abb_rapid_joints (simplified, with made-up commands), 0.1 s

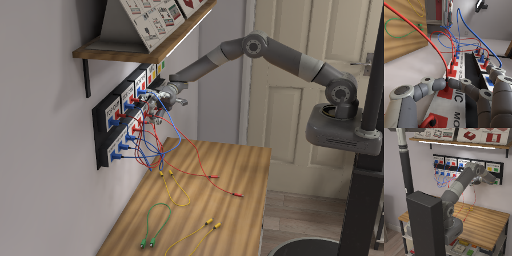R joints -2 62 1 65 -69 -94 80, 765 301 1102, 4 98 -20, -4 21 98, 3, tips 0 -17 157, 30 95 176, 0 10 160, -30 65 178. Torso joints 826. Base. Camera -6 1846 1852, 32 -85 -42, -93 -36 1
MoveAbsJ [-1.8,61.6,1.2,65.2,-69.4,-94.3,80.1], v10, fine, tool0;
g_MoveTo 3.0;
Set_thumb [0.0,-16.5,157.0];
Set_index [30.3,95.0,176.0];
Set_middle [0.0,9.7,160.3];
Set_ring [-30.3,64.9,178.5];
Set_torso [825.8];
Set_base [0.0,0.0,0.0];

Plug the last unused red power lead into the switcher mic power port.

MoveAbsJ [-1.8,61.9,1.2,64.4,-69.3,-94.1,80.4], v50, fine, tool0;
g_MoveTo 0.0;
Set_thumb [0.0,1.4,145.3];
Set_index [30.3,94.8,176.1];
Set_middle [0.0,-18.7,139.2];
Set_ring [-30.3,64.7,178.5];
Set_base [0.1,0.0,0.0];
